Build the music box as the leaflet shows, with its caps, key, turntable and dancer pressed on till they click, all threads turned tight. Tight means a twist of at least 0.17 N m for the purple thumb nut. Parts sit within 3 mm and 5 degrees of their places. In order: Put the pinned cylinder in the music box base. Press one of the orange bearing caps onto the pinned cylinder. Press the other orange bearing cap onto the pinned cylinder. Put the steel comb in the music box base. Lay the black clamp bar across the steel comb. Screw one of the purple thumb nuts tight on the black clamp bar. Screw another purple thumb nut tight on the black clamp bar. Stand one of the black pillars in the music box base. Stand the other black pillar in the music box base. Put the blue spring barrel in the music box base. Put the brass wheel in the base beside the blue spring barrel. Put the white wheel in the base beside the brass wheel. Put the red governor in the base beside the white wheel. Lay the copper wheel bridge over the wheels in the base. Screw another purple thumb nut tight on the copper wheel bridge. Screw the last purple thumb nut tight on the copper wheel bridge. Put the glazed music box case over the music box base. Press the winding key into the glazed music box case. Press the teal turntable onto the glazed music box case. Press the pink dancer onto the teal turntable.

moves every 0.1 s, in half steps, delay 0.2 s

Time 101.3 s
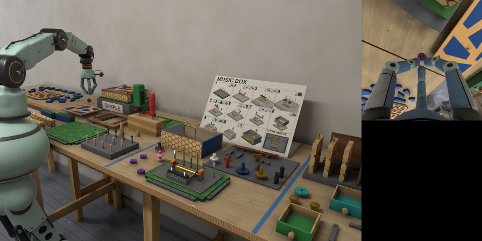C517 R357589683501600501438501421005t500489644i509505643m491505643e346511599

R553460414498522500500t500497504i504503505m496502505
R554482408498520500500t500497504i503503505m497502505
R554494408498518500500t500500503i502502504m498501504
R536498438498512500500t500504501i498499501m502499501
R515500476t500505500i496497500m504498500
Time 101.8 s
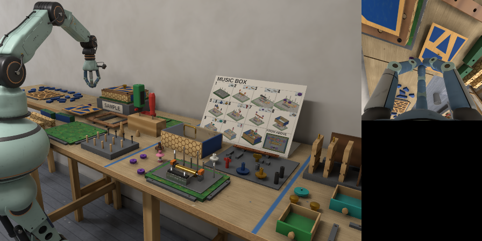C517 R371577659501600501425501433007t500489647i510506646m490505647e354479581

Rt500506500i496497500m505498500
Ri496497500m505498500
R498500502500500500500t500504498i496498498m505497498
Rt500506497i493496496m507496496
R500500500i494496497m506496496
